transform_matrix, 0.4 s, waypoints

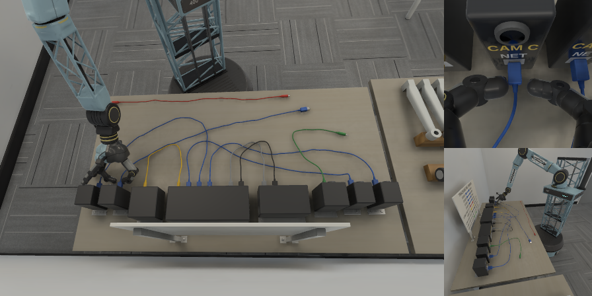R 534 -650 43, 55 -38 -74, -59 -81 -3, 21, tips 0 -23 158, 30 124 158, 0 21 160, -30 123 159. Base. Camera 992 -383 976, -36 14 -92, 53 85 -7
matrix: 0.585 -0.593 0.554 0.534 -0.452 -0.805 -0.384 -0.650 0.673 -0.025 -0.739 0.043; gripper: 0.021; thumb: 0.000 -0.023 0.158; index: 0.030 0.124 0.158; middle: 0.000 0.021 0.160; ring: -0.030 0.123 0.159
base: 0.000 0.000 0.000

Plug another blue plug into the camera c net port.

matrix: 0.596 -0.644 0.480 0.532 -0.446 -0.762 -0.469 -0.647 0.668 0.065 -0.741 0.044; thumb: 0.000 -0.023 0.157; index: 0.030 0.125 0.157; ring: -0.030 0.125 0.157
